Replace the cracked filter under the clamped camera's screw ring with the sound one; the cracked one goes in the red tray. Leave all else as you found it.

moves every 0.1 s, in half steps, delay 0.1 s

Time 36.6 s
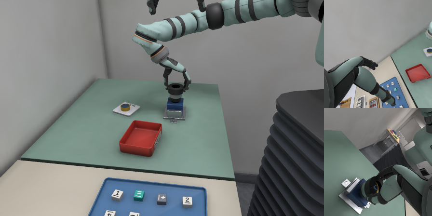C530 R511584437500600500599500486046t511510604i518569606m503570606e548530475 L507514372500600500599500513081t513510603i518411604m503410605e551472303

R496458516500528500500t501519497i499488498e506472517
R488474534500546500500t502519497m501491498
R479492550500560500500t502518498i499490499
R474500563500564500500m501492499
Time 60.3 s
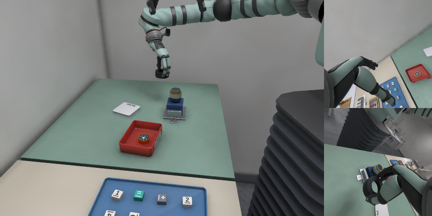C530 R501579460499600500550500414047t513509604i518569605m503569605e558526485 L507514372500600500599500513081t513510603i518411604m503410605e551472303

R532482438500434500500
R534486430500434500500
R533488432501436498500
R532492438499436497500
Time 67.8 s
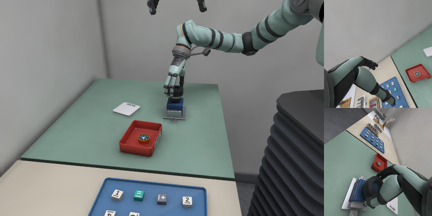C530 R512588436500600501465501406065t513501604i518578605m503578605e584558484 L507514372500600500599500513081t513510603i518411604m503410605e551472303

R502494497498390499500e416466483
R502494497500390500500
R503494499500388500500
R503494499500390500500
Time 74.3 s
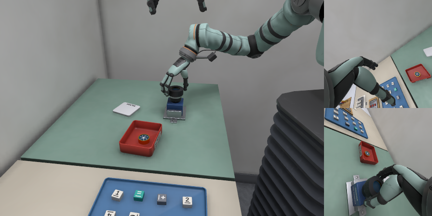C530 R512589436500600502424501435064t513501605i518578606m504577605e591559485 L507514372500600500599500513081t513510603i518411604m503410605e551472303

R498494499497390501500
R501494498498390499500e429472493
R501494498498390499500
R502494497498390499500
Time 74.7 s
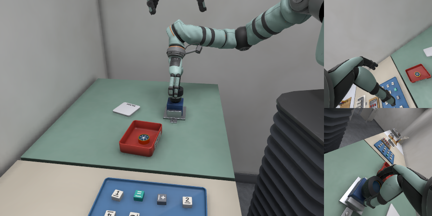C530 R512589436500600500498500400064t513501605i518578606m504577605e577553484 L507514373500600500599500513081t513510603i518411604m503410605e551472303

R503494499500390500500
R503494499500390500500e417470463
R501494498500390500500
R499496497501390503500e425448466
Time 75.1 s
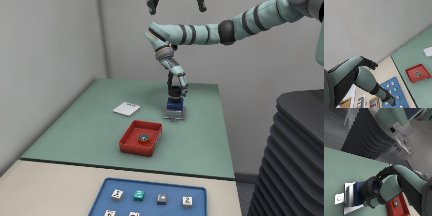C530 R512588436500600499574499433064t513501605i518578606m504577605e559546477 L507514372500600500599500513081t513510603i518411604m503410605e551472303

R501494498502402501500e436434476
R503494499501422498500e452442480
R502496501500452500500
R503496499500482500500
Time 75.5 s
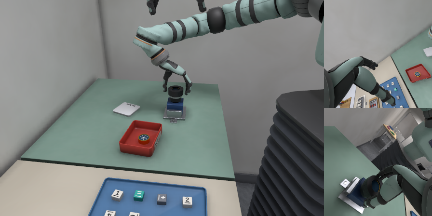C530 R512588436500600499599500485064t513501605i518578606m504577605e549534474 L507514372500600500599500513081t513510603i518411604m503410605e551472303

hold
R503496499502500501500
hold
hold
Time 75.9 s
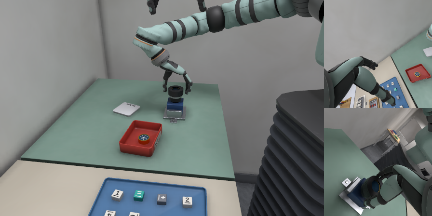C530 R512588437500600500599500487064t513501605i518578606m504577605e549534473 L507514373500600500599500513081t513510603i518411604m503410605e551472303

hold
Re504518493
Re506530490
Rt500504500i500497500m500496500e506528490
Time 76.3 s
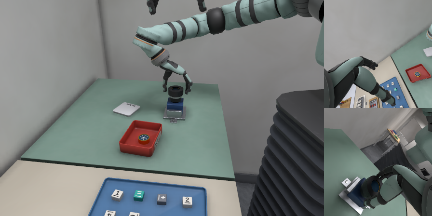C530 R512588437500600500599500487064t513501605i518578606m504577605e550537473 L507514372500600500599500513081t513510603i518411604m503410605e551472303

R504498497500502500500t500509500i500492500m500490500
R502498497500510500500t500512500i500489500m500488500
R501498498500526500500t500510500i500490500m500495500
R503496499500548500500t500498500i500496500m500498500e521524507
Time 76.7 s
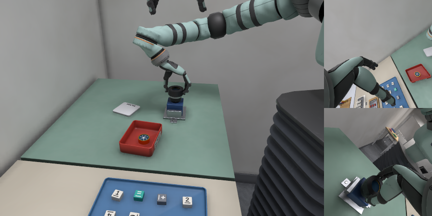C530 R512588436500600500597500477048t512508605i518569606m504568605e551540473 L507514372500600500599500513081t513510603i518411604m503410605e551472303

R504496497500574500500t501507499i499496499m500497499
R504496497500594500500t502519498i499489499m500493499
R503496499500602500500t504531494i499483497m500491498
R503496499500608500500t504532493e571544528
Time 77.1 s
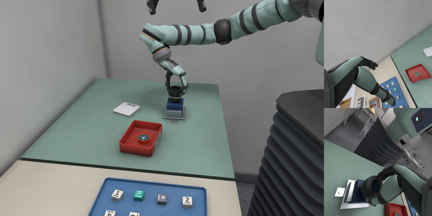C530 R511588436500600500554500416045t511509604i518567605m503566605e562548478 L507514373500600500599500513081t513510603i518411604m503410605e551472303

R504496497502610501500t505533492i499481496m500489497
R504496497502610501500e582542520
R504496497499610502500t505531493
R504496497499610502500t505529494i500482497m501490498e579534510
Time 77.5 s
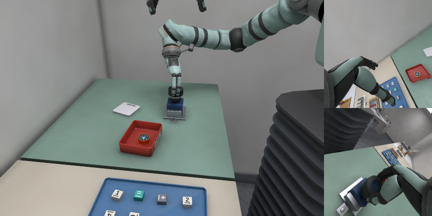C530 R511588436500600500482500402045t511509604i517567605m503566605e580557483 L507514372500600500599500513081t513510603i518411604m503410605e551472303

R504498497502608501500t505526495i500484497m501491498
R504498497502608501500t505524496i500486498e556532490
R505496496499610502500t504522497i499487498m501492499
R505498496499610502500t504521497e524546461
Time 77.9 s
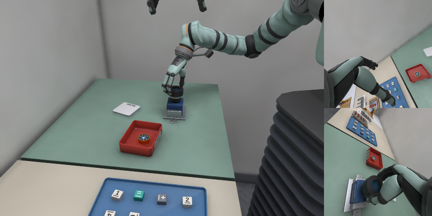C530 R511588437501600500415501448046t512509605i518568605m503566605e593563482 L507514372500600500599500513081t513510603i518411604m503410605e551472303

R503498495502608501500t504520497i500487498
R503498495502610501500t504521496e486560419
R503498495502610501500t504525495i500484497m500491498
R501496494502610501500t503527495i499483497m500490498
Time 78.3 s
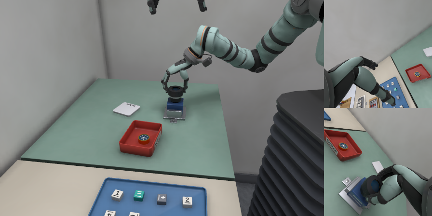C530 R511588437500600500404500529045t513509604i518568605m503566605e592576465 L507514372500600500599500513081t513510603i518411604m503410605e551472303

R500496496502610501500t503528494
R500496496502604501500
R503496495503586499500t504527495i499485498m500492498
R501496494501562498500t504526495i499486498m500493498
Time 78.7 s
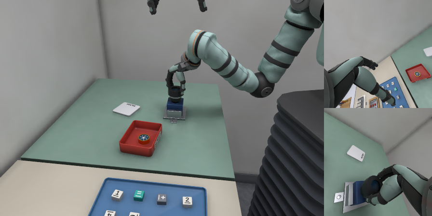C530 R512588437500600500451500587045t512508604i518567605m503565605e585584431 L507514372500600500599500513081t513510603i518411604m503410605e551472303

R501496494501532498500t504525496i499486498
Rt504524496i500486498m501493498
Ri500486498
Rt503523496
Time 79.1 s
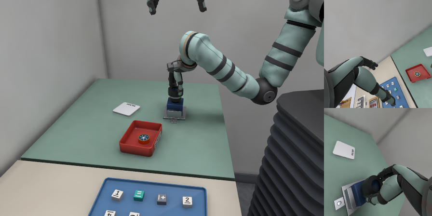C530 R512588437500600500465500594045t513509604i518568605m503566605e583583424 L507514372500600500599500513081t513510603i518411604m503410605e551472303

Rt502515498i500491499m500495499
Rt500504500i500498500m500499500
R499496497500496500500t500499500i500501500m500501500
Rt500498500i500501500m500501500
R500496496500490500500t500498500i500502500m500502500
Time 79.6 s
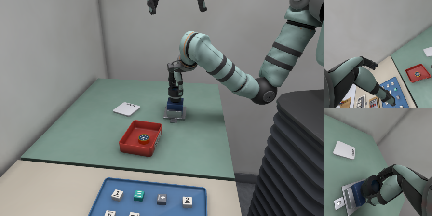C530 R511588437500600500463500593050t512506604i518570605m502568605e583583424 L507514372500600500599500513081t513510603i518411604m503410605e551472303

R500496496500472500500t500498500i500502500m500502500
R501496498500450500500t500495500i500506500m500507500e517502580
R501496498500426500500t500494500i500509500m501511500
R501496498500408500500i500506500m501509500
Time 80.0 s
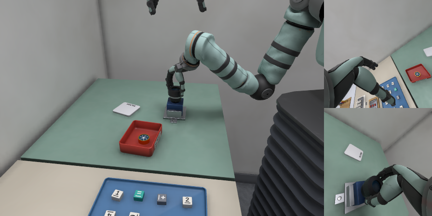C530 R511588437501600501432500574060t512502604i518576606m503575605e587583441 L507514372500600500599500513081t513510603i518411604m503410605e551472303

R503496499499396502500t500498500m501504500e527450670
R503496499498390499500
R504496497498388499500m500499500
R502496497498390499500e516430596
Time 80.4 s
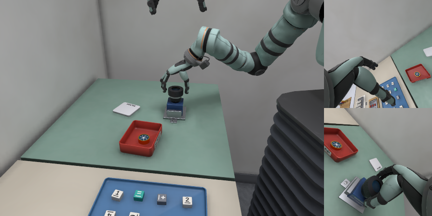C530 R511589437501600502400501501066t512500604i518578606m503579605e593570474 L507514373500600500599500513081t513510603i518411604m503410605e551472303

R502496497498390499500
R501494498497390501500e485448547
R500494500496390500500e468462525
R500494500497390501500
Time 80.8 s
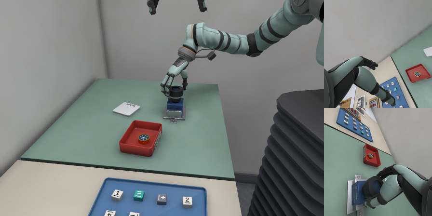C530 R512589436500600501433501426065t512500604i518578606m503578605e590559485 L507514372500600500599500513081t513510603i518411604m503410605e551472303

R501494498497390501500e432470499
R501494498498390499500
R502494497500390500500
R502494497500390500500e413470468
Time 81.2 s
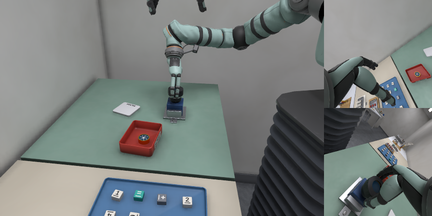C530 R512589436499600500510500401065t512500604i518578606m503578605e574552484 L507514372500600500599500513081t513510603i518411604m503410605e551472303

R501494498500390500500
R503496499500388500500
R503496499500388500500
R501494498502396501500e429440472
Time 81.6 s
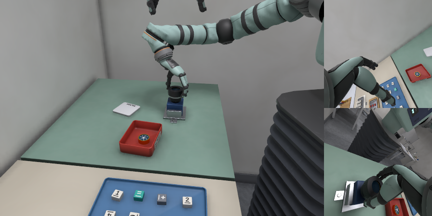C530 R512589436500600499582499443065t512500604i518578606m503578605e557544476 L507514372500600500599500513081t513510603i518411604m503410605e551472303

R501494498502414501500e443436480
R502494501500438500500e461454483
R502496501500470500500
hold
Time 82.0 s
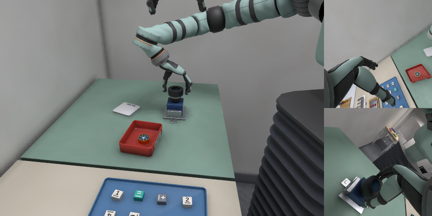C530 R512588437500600499599500487065t512500604i518578606m503578605e549534474 L507514372500600500599500513081t513510603i518411604m503410605e551472303

hold
R502496497502500501500
R502496497
R502496497500500500500
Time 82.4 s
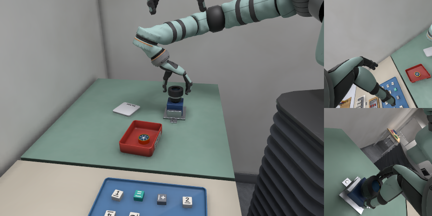C530 R512588436500600500599500487065t512500604i518578606m503578605e549534473 L507514372500600500599500513081t513510603i518411604m503410605e551472303

Re501516494
R503496499e505528491
Rt500502500m500499500e506530490
Rt500507500i500494500m500493500
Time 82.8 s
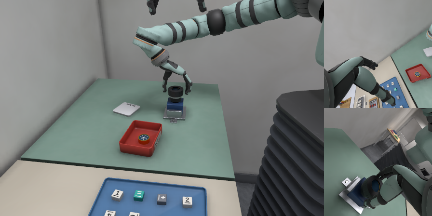C530 R512588436500600499599500487065t512501604i518578606m503578605e550539472 L507514372500600500599500513081t513510603i518411604m503410605e551472303

R504496497500504500500t500512500i500489500m500488500e501512494
R504496497500520500500t500512500i500489500m500488500e508516498
R501498498502540501500t501500500i500491500m500495500
R503498499502564501500t501501500i500499500
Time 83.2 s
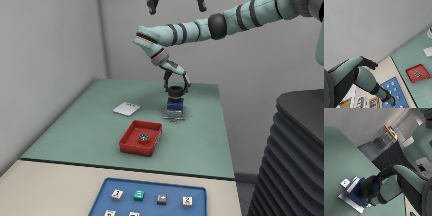C530 R512588436500600500596500471048t512508605i518569606m503567606e552542473 L507514372500600500599500513081t513510603i518411604m503410605e551472303

R504496497500586500500t502513499i500492499m500496499
R503498499500600500500t502526496i499486498m500493498e556542527
R501498498500606500500t503532493i499482496m500490497
R504496497500610500500e577544527
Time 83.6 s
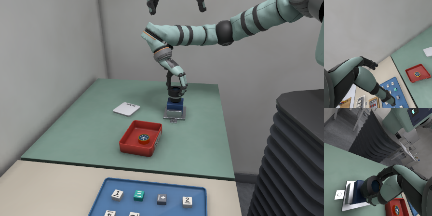C530 R511588436500600500552500415045t511509604i518567605m503566605e564550479 L507514373500600500599500513081t513510603i518411604m503410605e551472303

R504496497499608502500t504532493i499480496m501489498
R504496497499584502500
R504496497499554502500t505530494i500482497
R502496497500540500500t505528494i500483497m500490498
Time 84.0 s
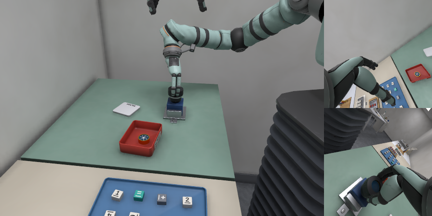C530 R511588436500600500491500400045t510509604i518567605m503566605e579556483 L507514372500600500599500513081t513510603i518411604m503410605e551472303

R502496497500536500500t506526495i499485497m500491498
R505496496499536502500t505524496i499486498e526518498
R505496496499538502500t504523496i499487498m501492498
R505496496500562500500t503522496
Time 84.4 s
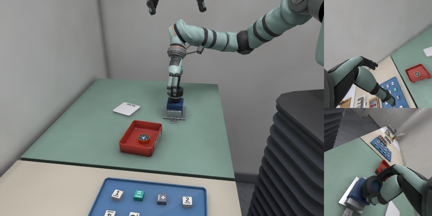C530 R511588437500600500462500407045t512509605i518567605m503566605e585559483 L507514373500600500599500513081t513510603i518411604m503410605e551472303

R505498496501590498500t503521497m501493498e548526492
R505498496500604500500t503522497e544536479
R505498496502608501500t504523496i499486498m500492498e530542466
R503498495502610501500t505524496i499485498m500491498
